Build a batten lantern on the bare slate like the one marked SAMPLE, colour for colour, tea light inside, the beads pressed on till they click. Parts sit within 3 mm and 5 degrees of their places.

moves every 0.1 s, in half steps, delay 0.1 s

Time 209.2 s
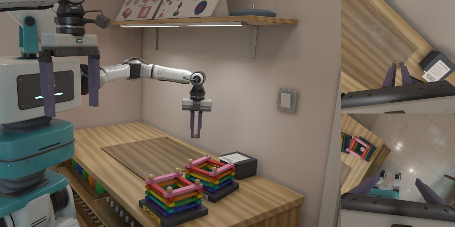C513 R442545439500600500452500412128e384491394 L531610604500600501599500488017e457537621

L546484404500504500500
L546490404500504500500e564538447
L546494404500504500500
L547496402500504500500
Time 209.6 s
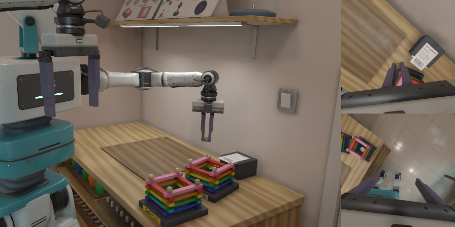C513 R443545439500600500452500412128e384491394 L541607583500600501599500485017e470547611

L545502401500504500500
L545504401
L546506404499504497500
L543510409
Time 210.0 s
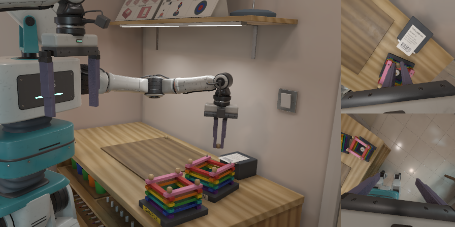C513 R443545439500600500452500412128e384491394 L553608559499600501598501482017e486553590

L539512419500504500500
L530512439
L519510460
L509506482
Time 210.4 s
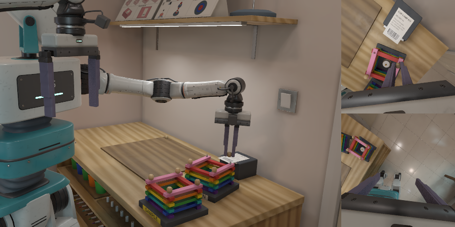C513 R443545439500600500452500412128e384491394 L559610546499600501598501481017e491554577

L504502493
hold
hold
L500500500
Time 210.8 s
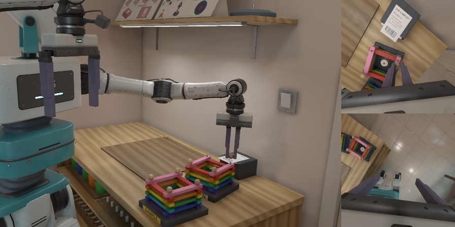C513 R443545439500600500452500412128e384491394 L560611544499600501598501481017e492554575

hold
L500502500
L500508507
L502514513499500497500
L503518511
L501520503
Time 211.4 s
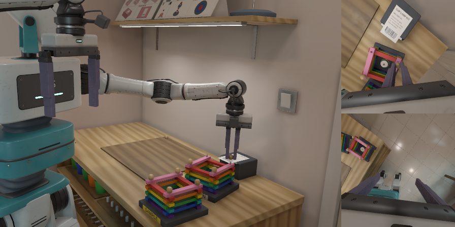C513 R443545439500600500452500412128e384491394 L560612546500600501598500481017e492554576

L500520500
L500518500
L500512500
hold
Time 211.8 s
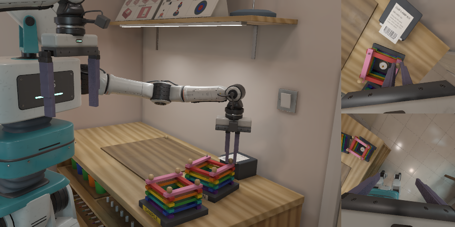C513 R443545439500600500452500412128e384491394 L560616546501600500598499481017e491556577

hold
L500502500500500500510
L500502500500500500508
hold
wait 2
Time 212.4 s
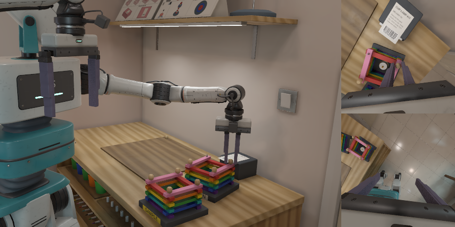C513 R443545439500600500452500412128e384491394 L560617546501600500598499481025e491556577

hold
L500498500
L500488500
L500480500
L500478500
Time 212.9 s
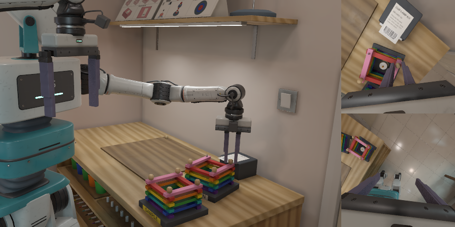C513 R443545439500600500452500412128e384491394 L560615546501600500598499481025e491556577

L500482500
L500488500
hold
hold
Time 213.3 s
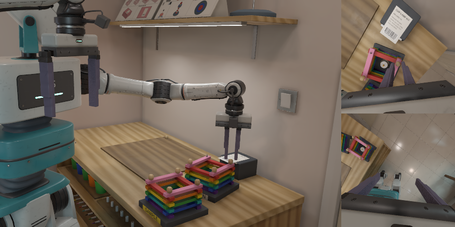C513 R443545439500600500452500412128e384491394 L560612546501600500598499481025e491555577

L500500500499500502475
hold
hold
L500500500
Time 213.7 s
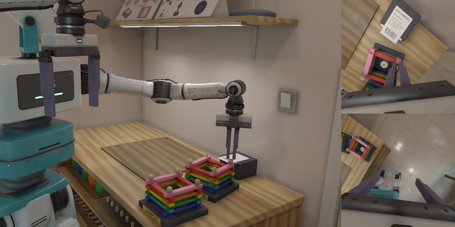C513 R443545439500600500452500412128e384491394 L560612546500600500598500481000e492554576

hold
L500506500
L500512500
L500518500
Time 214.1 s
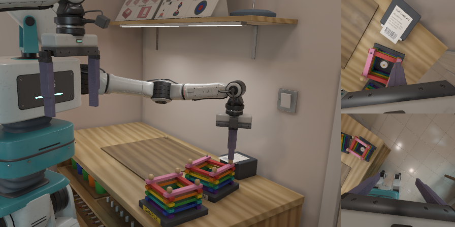C513 R442545439500600500452500412128e384491394 L560613546500600500598500481000e492555576

L500522500
L500526500
L500530500
hold
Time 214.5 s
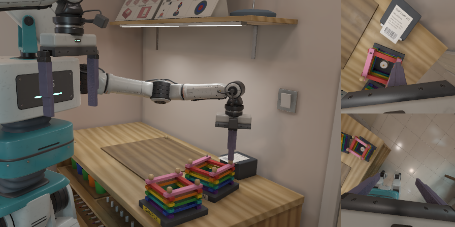C513 R442544439500600500452500412128e384491394 L560613546501600500598499481000e491555576

hold
L500518500
L500508500
L500500500
L500496500500500500525
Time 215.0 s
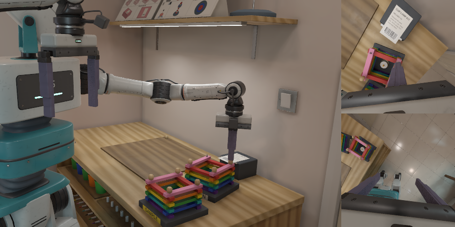C513 R442545439500600500452500412128e384491394 L560613546500600500598500481000e492555576

L500494500
hold
hold
hold
